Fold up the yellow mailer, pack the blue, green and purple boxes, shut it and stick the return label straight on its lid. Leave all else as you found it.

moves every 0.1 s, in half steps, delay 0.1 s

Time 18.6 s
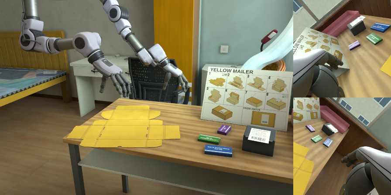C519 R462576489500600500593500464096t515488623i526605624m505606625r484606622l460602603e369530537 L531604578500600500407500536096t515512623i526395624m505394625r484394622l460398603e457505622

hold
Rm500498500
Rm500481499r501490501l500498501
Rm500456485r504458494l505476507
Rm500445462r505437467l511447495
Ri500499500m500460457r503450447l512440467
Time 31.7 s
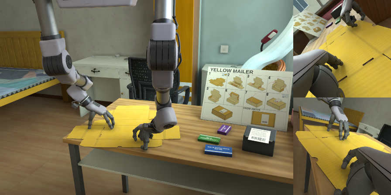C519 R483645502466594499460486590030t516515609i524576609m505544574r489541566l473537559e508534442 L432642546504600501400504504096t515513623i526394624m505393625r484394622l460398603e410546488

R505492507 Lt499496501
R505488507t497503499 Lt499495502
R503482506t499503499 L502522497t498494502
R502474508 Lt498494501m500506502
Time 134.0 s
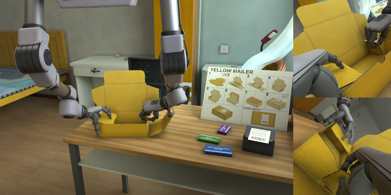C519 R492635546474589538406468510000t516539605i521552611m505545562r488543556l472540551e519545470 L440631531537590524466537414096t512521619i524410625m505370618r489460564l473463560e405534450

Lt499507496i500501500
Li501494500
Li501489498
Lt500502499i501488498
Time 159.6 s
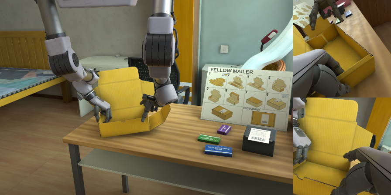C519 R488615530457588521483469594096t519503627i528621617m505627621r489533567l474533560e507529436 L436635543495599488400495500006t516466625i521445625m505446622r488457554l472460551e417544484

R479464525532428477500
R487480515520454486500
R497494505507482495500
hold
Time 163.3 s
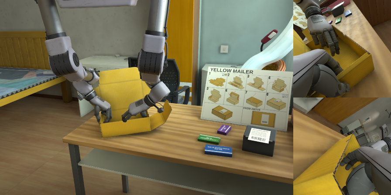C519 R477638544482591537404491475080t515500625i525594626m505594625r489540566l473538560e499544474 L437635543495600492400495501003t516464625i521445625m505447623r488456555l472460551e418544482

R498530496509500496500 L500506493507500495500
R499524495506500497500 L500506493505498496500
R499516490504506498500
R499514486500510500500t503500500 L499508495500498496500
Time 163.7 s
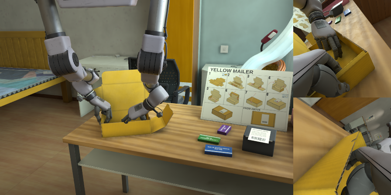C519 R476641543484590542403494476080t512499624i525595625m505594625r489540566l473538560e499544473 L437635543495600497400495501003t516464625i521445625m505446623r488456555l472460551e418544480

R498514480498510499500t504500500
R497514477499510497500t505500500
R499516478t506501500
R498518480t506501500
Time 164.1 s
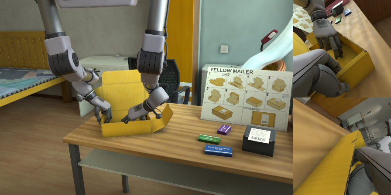C519 R476641542486589543402493483081t512498624i525593626m505594625r489540566l473538560e499543470 L437635543495600497400495501003t516464625i521445625m505447623r488456555l472460551e418544480

R498520483t507502501
Rt507502501
R498520483498500496500t508503501
hold
Rt509503501i500502499
R499520490 L499508495499490497500
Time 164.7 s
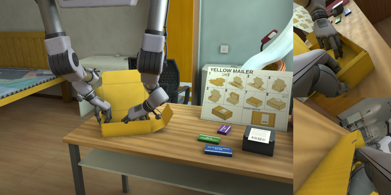C519 R476641542487589544402494483081t512498624i525593625m505594625r489540566l473538560e499543470 L437635543495600497400495501003t516464625i521445625m505447623r488456555l472460551e418544480

R500520496t510504501i500502500 L498508492498482496500
L498512492491482495500
Rt511503501 L496516491484486495500
R497520494 L495520493482490494500
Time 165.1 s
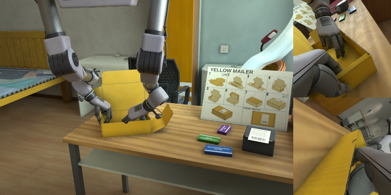C519 R477641542488589543402495483080t513500624i525595625m505594625r489540566l473538560e498543471 L437635542495600493400495492003t515466625i521448624m505448622r488456555l472460551e418543479

Rt511502501 L493524492483494493500
L491526492486494492500
Rt511502501 L491528492488496493500t506462482
Rt512501501i500499501 Li499510495
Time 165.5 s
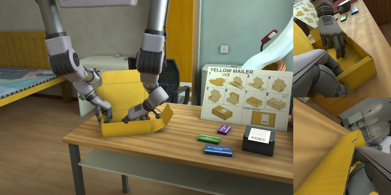C519 R477641542488589543402495483080t513500625i525596625m505594625r489540566l473538560e498543471 L438635542495599489401494491003t513468626i521449624m505449621r488457554l472460551e419544481

hold
Rt512501500
Rt508499500
R497520494497498501500t503505500i500497500m500496500r500500499l500500499 L490526494492496491500
R500518496497488501500t502517501i499491501m500490500r500500497l500500497 L492520493499496490500
R505514499497476501500t503531499i499484501m500484499 L495514493508498491500
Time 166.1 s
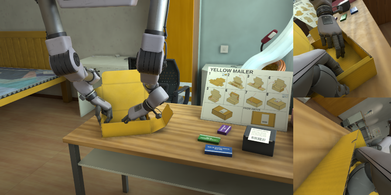C519 R477641542487590543402495482079t514499624i525595626m505592625r489540565l473538559e498544471 L438635542495599490401494491003t514467625i521449624m505449621r488457554l472460551e419544480

R505504499496480502500t503536497i499480500m500484498r500500497l500500497 L496508491510498487500
R503492495494490503500t504532495i498478499m500488497r500500497l500500498 L496504491509498489500
R499464497490496506500t503519494i498480497m500491498l500500498 L498504492505496491500
R500432504484496507500t499479502i500504499m500508502r500500504l500500504 L502502497501498494500
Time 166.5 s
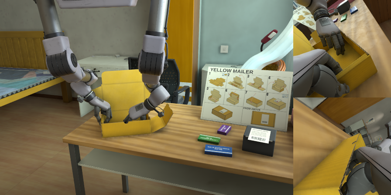C519 R477640542481591538404492472024t516535621i523575625m505573623r489540561l473538555e500544473 L437635542498600498400498491003t515465625i521446624m505447622r488456555l472460551e417543476

R500408504481498512500t499472504i501511501m500512503 L500502504500502496500t505465484i499514493m500509495
R499426502486498513500i501512501r500500504 L499504506500504496500
R501468498
hold
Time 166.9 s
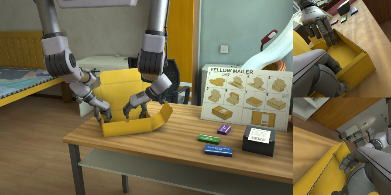C519 R477625542474592529406483471058t515511624i524584625m505583625r489540566l473538560e500544470 L437635542500600499400500492003t515464625i521445624m505447622r488457555l472460551e416544477

Rm500501500 L500504500500500500500
hold
Lt504467485i499516493
R500500500 L500500500500500500500
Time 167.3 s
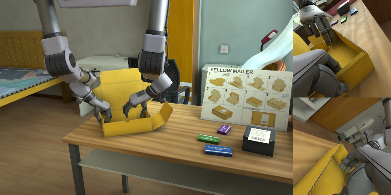C519 R477625542474592528406482471060t515509624i524585625m505584625r489540566l473538560e500544470 L437635542500600499400500493003t515464625i521445624m505447622r488457555l472460551e416544477

hold
hold
hold
hold
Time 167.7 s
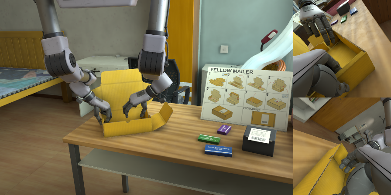C519 R477624542474592528406482471060t515509624i524585625m505584625r489540566l473538560e500544470 L437635542500600499400500492003t515464625i521445625m505447622r488457555l472460551e416544477

R499486502496500502500 L501500503500502496500
R496468502494502506500 L501498505501504494500
R499454506494510510500 L500498512502508497500
R500450507495516513500 L499500513503510499500
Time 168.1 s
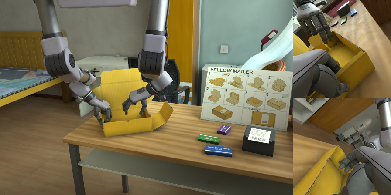C519 R476618542471592526406477475060t515509624i524585625m505584625r489540566l473538560e500543469 L437634543502600500400502495003t515464625i521445625m505447623r488457555l472460551e415544479

R503456506497518512500 L500500516503512499500
R500466504498514511500 L499500513504512498500
R499480502499508506500 L500506507
L503510502
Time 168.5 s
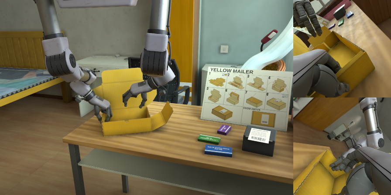C519 R476611543467590528406471484060t515509624i524585625m505584625r489540566l473538560e502543465 L437635546503600502400503503003t515464625i521445625m505447623r488457555l472460551e415545482

L502510501
hold
Lt502468485m500510494
hold
hold
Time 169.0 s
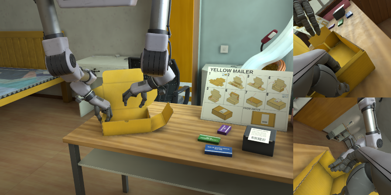C519 R476611543467590528406471484060t515509624i524585625m505584625r489540566l473538560e502543465 L437635546502600502400502503003t515464625i521445625m505447622r488457555l472460551e415544482

hold
R501500503
hold
hold
R502500501
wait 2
R553494512489502498500t500504500i500496500m500496500 L503512499
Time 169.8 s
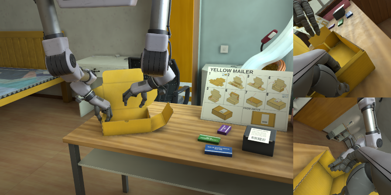C519 R476611544467590528406471484060t515509624i524585625m505584625r489540566l473538560e503543465 L437635546502600502400502503003t515464625i521445625m505447622r488457555l472460551e415545482

R603486525479502500500t500505500i499495500m500495500 L504514500
R633482533475502499500t500505500i499495500m500495500 Lt504466484i499514494m500508496
R631484529475502499500t500504500i500495500m500495500
R630488527479506500500t500501500i500499500m500499500
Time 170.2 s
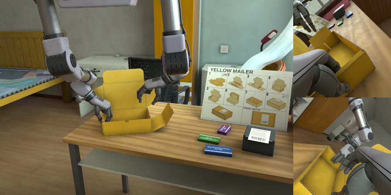C519 R500608549468594513405469491049t515515624i523579625m505579625r489540566l473538560e527544473 L438635546502600502400502503003t516464625i521445624m505447622r488457555l472460551e416544482

R630494522484514500500t500508499i500496500m500496499r500500499l500500499
R633506510497530505500t500501500i500499500m500499500r500500501l500499500
R628520495511546509500t500502500i500499500m500498500r500500501l500499500
R627538483519552511500t500498500m500500501l500500501
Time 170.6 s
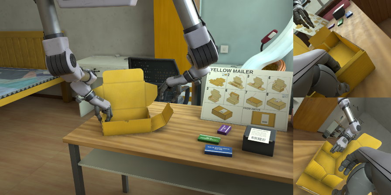C519 R527609551467593516407466511044t515518624i523576625m505576625r489540566l473537559e552536474 L438635546502600502400502503003t516464625i521445624m505447622r488457555l472460551e416544482

R616552484519548511500l500501500
R585568485514532508500
R545578487507512504500
R505582487502502504500
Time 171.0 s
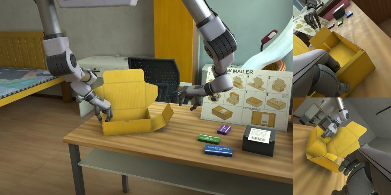C519 R545622549467589532414458528044t515517624i523577625m505576626r489540567l473538559e559533477 L438635546502600502400502503003t516464625i521445624m505447622r488457555l472460551e416544482

R481576485502500504500
R456558484501500505500
R441538491501498505500
R440520495499490506500
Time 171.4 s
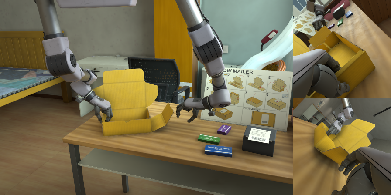C519 R537634546463586534416453527044t515517624i523577625m505576626r489540567l473538559e551538488 L438635546502600502400502503003t516464625i521445624m505447622r488457555l472460551e416544482

R443508502497482505500
R445484512494474506500
R440464516490470506500
R445454519489466503500
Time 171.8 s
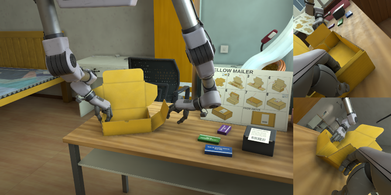C519 R524632547454586524414450515044t515517624i523577625m505576626r489540567l473538559e545540490 L438635546502600502400502503003t516464625i521445624m505447622r488457555l472460551e416544482

R445456519489464503500m500501499
R441462522490464501500
R434470518488466500500
R427480511491478499500
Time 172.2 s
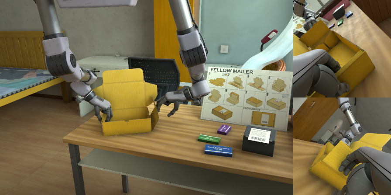C519 R511624550450587505413450496044t515517624i523575625m505576625r489540567l473538559e537543494 L438635546502600502400502503003t516464625i521445624m505447622r488457555l472460551e416544482

R425492503
R424504495499498497500
R431514495501500494500
R448528502502500485500i500504501
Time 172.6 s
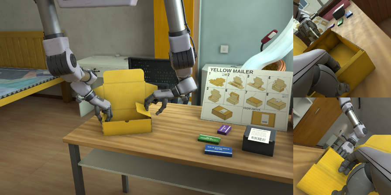C519 R496624550452588502412452494044t515517624i523575625m505577625r489540567l473538559e527545492 L438635546502600502400502503003t516464625i521445624m505447622r488457555l472460551e416544482

R470538508501500478500i500503501
R483536509502500469500
R487528502503500467500m500499501
R494514499502500476500i500499500
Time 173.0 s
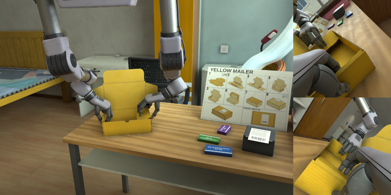C519 R491631551470595503405470493046t515517624i523578626m505577625r489540567l473538559e517546491 L438635546502600502400502503003t516464625i521445624m505447622r488457555l472460551e416544482

Rt500501500m500500501
R502502501t500506499i500497499m500498499r500500498l500500499
Rt500508499i500496499m500497499r500500497l500500497
Ri500496499r500500497
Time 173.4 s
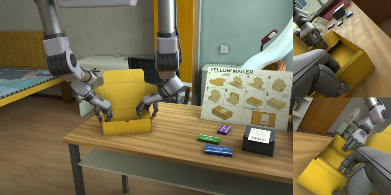C519 R491632551474596503404474493044t515518624i523576625m505576625r489540565l473538558e515546490 L438635546502600502400502503003t516464625i521445624m505447622r488457555l472460551e416544482

Rt501506500r500500497l500500498
Rt501505500i500498500r500500497l500500498
Rr500500497l500500498
R498502499501500491500t500506500i500497500r500501498l500501499
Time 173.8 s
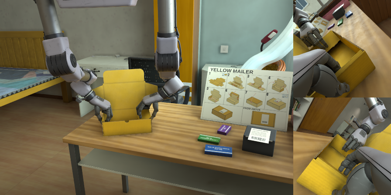C519 R492632551474596503404474493043t515518624i523576625m505576625r489540561l473538555e515546490 L438635546502600502400502503003t516464625i521445624m505447622r488457555l472460551e416544482

R498508496502500480500t500507500m500497500r500501500
R498510496503500474500t500507499i500496500r500500501l500500501
R498512496503500471500t501508499i500496500m500496500
R498512499501498475500t501509498i500496499m500496499
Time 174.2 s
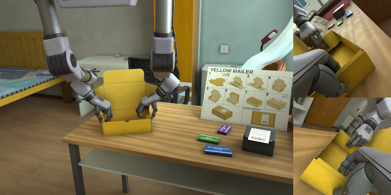C519 R492633551490599505401490493036t515522624i523572625m505573625r489541561l473538556e508546487 L438635546502600502400502503003t516464625i521445624m505447622r488457555l472460551e416544482

R501510498502498480500t501510498i500496499m500496499
R504506498501498487500t501511498i500496499m500496499
R504504498501498491500t501510499i500496500l500500499
R503504499t502511498i500495499m500496499r500500499
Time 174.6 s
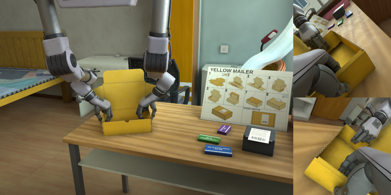C519 R493634551501600506400501491027t515527623i522569624m505569624r489541561l473538556e504546486 L438635546502600502400502503003t516464625i521445624m505447622r488457555l472460551e416544482

R504504498t502511497i500494499m500495499
R504504498t502513497i500493499m500495499r500500499l500501499
Rt502514497m500494499
Rt502515497i500493499r500500499
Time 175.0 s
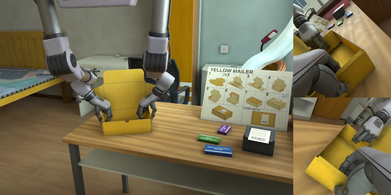C519 R493634551501600506400502491024t515528623i522567625m505567624r488541560l473539554e504546486 L438635546502600502400502503003t516464625i521445624m505447622r488457555l472460551e416544482

Rt502517495i499492498m500493498
Rt502518495i499491498m500492498r500500499l500500499
Rt500503501i499494500m500494501
Rt502513500i499491499m500488495
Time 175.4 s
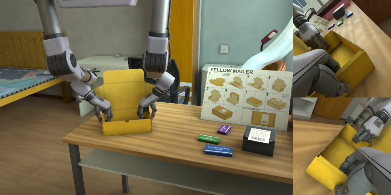C519 R493634551501600506400502491022t514529624i522566625m505566625r488542559l473539553e504546486 L438635546502600502400502503003t516464625i521445624m505447622r488457555l472460551e416544482

hold
Rt502515498i499493498
Ri500495499m500492496
hold
Rt502514498
R503504499
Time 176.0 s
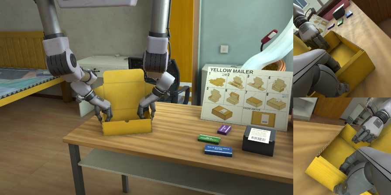C519 R493634551501600506400502491021t514529627i522565626m505564624r488542559l473539553e504546486 L438635546502600502400502503003t516464625i521445624m505447622r488457555l472460551e416544482

hold
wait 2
R504506500494498499500t501518495m500499500r500498507l500499506
R506508501487498499500t503531490i499489497m500494499r500499504l500499504
R506512501483498497500t505541483i499483494m500488496r500500502l500500501
